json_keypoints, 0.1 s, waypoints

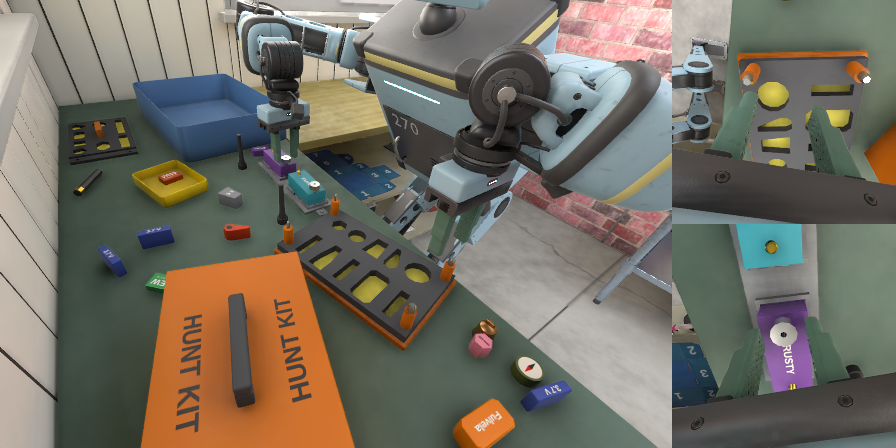R 412 -147 67, 0 0 -100, 99 10 0, 36. L 385 320 136, -1 1 -100, 100 0 -1, 45. Base. Camera 725 497 419, -47 -63 -62, -83 56 7
{"right": {"points": [412.4, -147.2, 186.8, 383.7, -149.8, 66.9, 439.9, -144.0, 66.7]}, "left": {"points": [386.1, 318.7, 256.0, 417.5, 319.6, 135.7, 352.3, 319.4, 136.4]}, "base": [0.0, 0.0, 0.000]}

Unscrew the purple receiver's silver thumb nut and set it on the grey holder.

{"right": {"points": [412.3, -147.2, 180.4, 383.4, -149.8, 60.5, 440.2, -143.9, 60.3]}, "left": {"points": [386.1, 318.2, 256.6, 417.5, 319.1, 136.3, 352.3, 318.8, 137.0]}, "base": [0.2, -0.4, 0.001]}
